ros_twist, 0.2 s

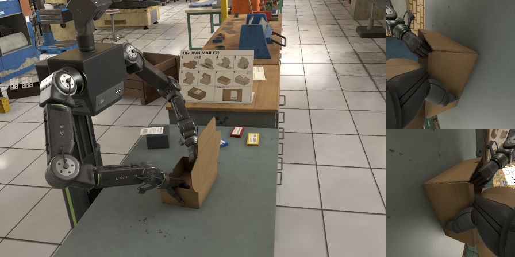R 465 -107 26, 61 -7 -79, -4 99 -11, 5, tips 13 30 105, 18 47 105, 3 47 104, -10 46 103, -23 45 92. L 455 124 26, 60 12 -79, -5 99 12, 5, tips 12 -30 105, 17 -48 105, 3 -47 105, -11 -47 102, -23 -45 92. Base. Camera 1020 -1177 900, -38 82 -43, 92 39 -6

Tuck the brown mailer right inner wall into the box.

right_twist: {linear: {x: -0.001, y: -0.001, z: -0.018}, angular: {x: 0.00, y: 0.00, z: 0.00}}
right_gripper: {position: 0.000}
right_thumb: {thumb_x: 0.000, thumb_y: 0.000, thumb_z: 0.000}
right_index: {index_x: 0.000, index_y: 0.000, index_z: 0.000}
right_middle: {middle_x: -0.001, middle_y: 0.007, middle_z: 0.006}
right_ring: {ring_x: 0.000, ring_y: 0.000, ring_z: 0.000}
right_little: {little_x: 0.000, little_y: 0.000, little_z: 0.000}
left_twist: {linear: {x: -0.001, y: -0.003, z: -0.020}, angular: {x: -0.02, y: -0.01, z: -0.02}}
left_gripper: {position: 0.000}
left_thumb: {thumb_x: 0.004, thumb_y: -0.002, thumb_z: 0.002}
left_index: {index_x: -0.002, index_y: 0.005, index_z: -0.004}
left_middle: {middle_x: -0.002, middle_y: 0.002, middle_z: -0.001}
left_ring: {ring_x: 0.000, ring_y: 0.000, ring_z: 0.000}
left_little: {little_x: 0.000, little_y: 0.000, little_z: 0.000}
cmd_vel: {linear: {x: 0.002, y: 0.000}, angular: {z: 0.00}}
